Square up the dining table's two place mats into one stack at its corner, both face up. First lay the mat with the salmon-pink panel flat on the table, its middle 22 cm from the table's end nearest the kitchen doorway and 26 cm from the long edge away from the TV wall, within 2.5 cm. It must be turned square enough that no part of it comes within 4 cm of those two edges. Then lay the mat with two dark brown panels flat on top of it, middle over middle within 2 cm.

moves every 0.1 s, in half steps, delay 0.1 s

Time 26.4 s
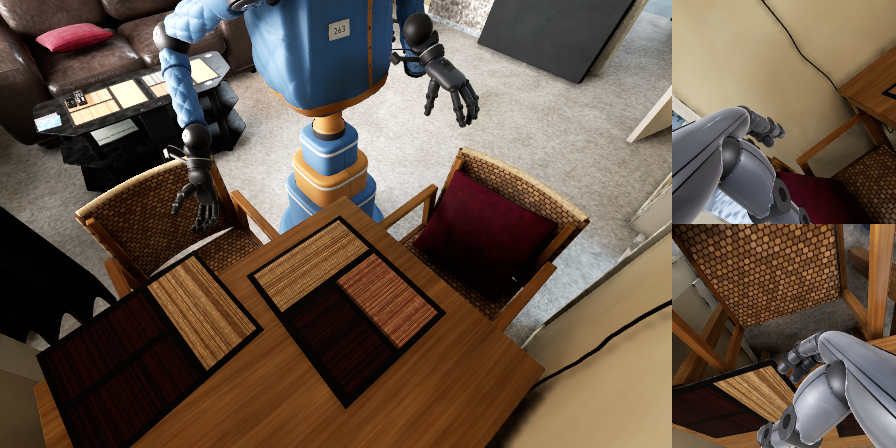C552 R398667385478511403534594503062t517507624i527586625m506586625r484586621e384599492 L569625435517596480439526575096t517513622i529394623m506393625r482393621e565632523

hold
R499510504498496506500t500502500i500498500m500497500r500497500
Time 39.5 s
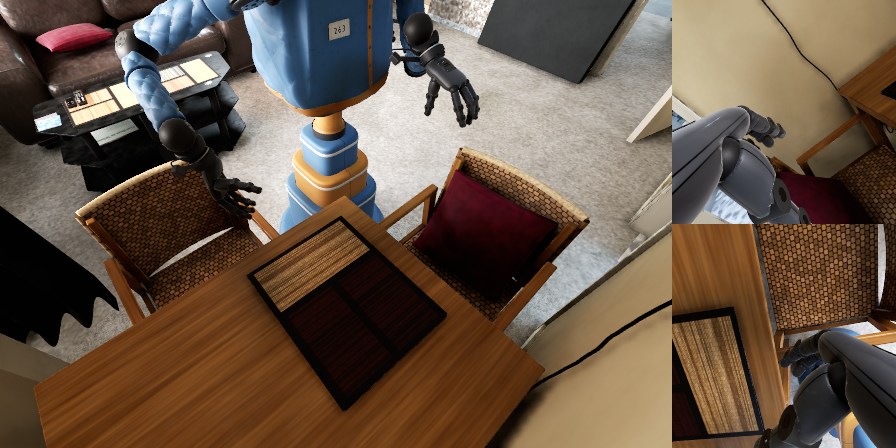C552 R444653387590541485460591506083t517497624i528597625m506597624r483596621e375591460 L569625435517596480439526575096t517513622i529394623m506393625r482393621e565632523

hold
hold
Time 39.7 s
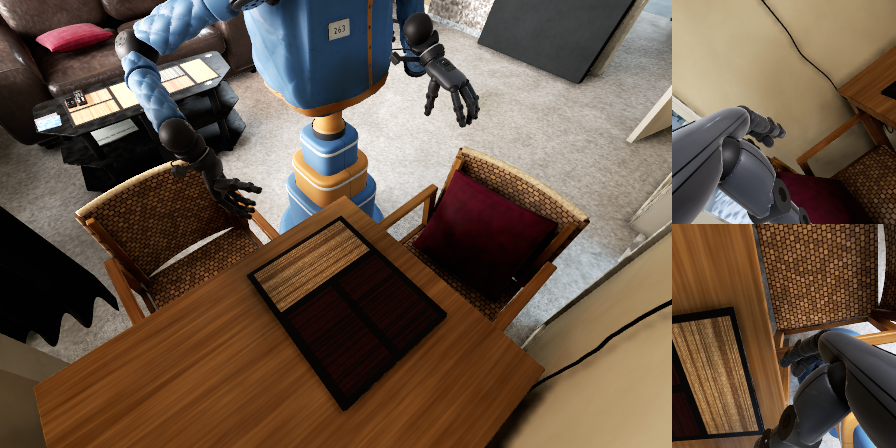C552 R444653387590541485460591506083t517497624i528597625m506597624r483596621e375591460 L569625435517596480439526575096t517513622i529394623m506393625r482393621e565632523

hold
hold
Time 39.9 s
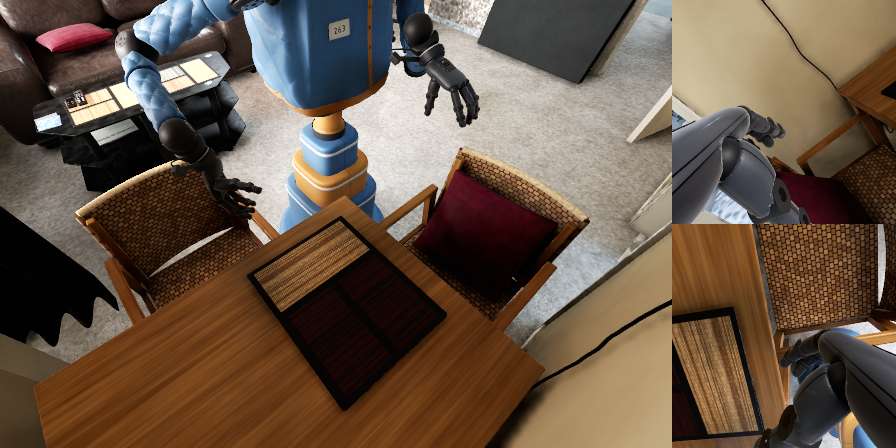C552 R444653387590541485460591506083t517497624i528597625m506597624r483596621e375591460 L569625435517596480439526575096t517513622i529394623m506393625r482393621e565632523

hold
hold
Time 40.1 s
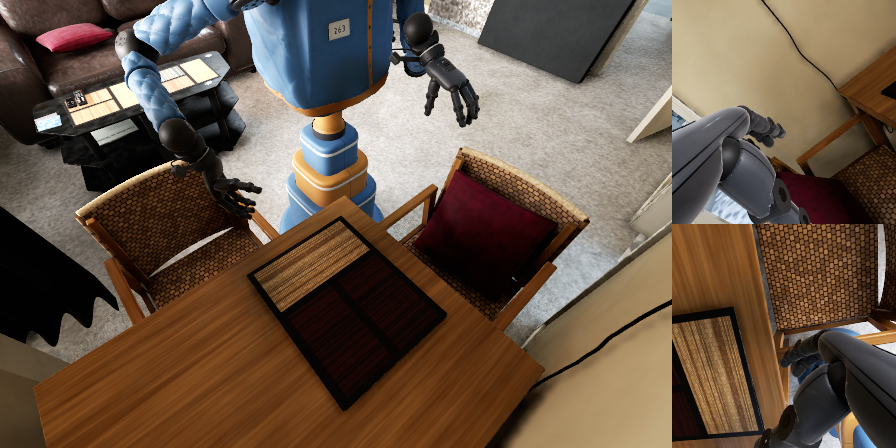C552 R444653387590541485460591506083t517497624i528597625m506597624r483596621e375591460 L569625435517596480439526575096t517513622i529394623m506393625r482393621e565632523

done
